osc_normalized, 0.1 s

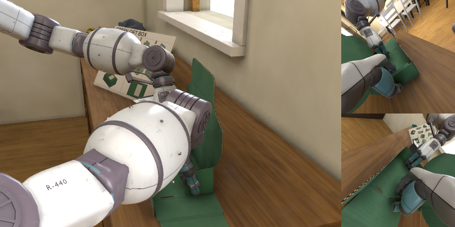R 688 -120 30, 27 -11 -96, 8 99 -9, 32, tips 21 30 153, 29 83 155, 6 82 154. L 691 95 35, 12 5 -99, 13 99 6, 5, tips 21 -46 152, 30 -72 153, 6 -72 152. Base. Camera 407 -845 535, 28 88 -38, 95 -30 -1

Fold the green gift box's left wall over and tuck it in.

[0.000, 0.000, 0.000, 0.000, 0.000, 0.000, 0.46, 0.000, 0.000, 0.000, 0.000, 0.000, 0.000, -0.001, 0.007, 0.000, 0.000, 0.000, 0.000, 0.000, 0.000, 0.000, 1.00, 0.000, 0.000, 0.000, 0.000, 0.000, 0.000, 0.000, 0.000, 0.000, 0.000, 0.000, 0.000]
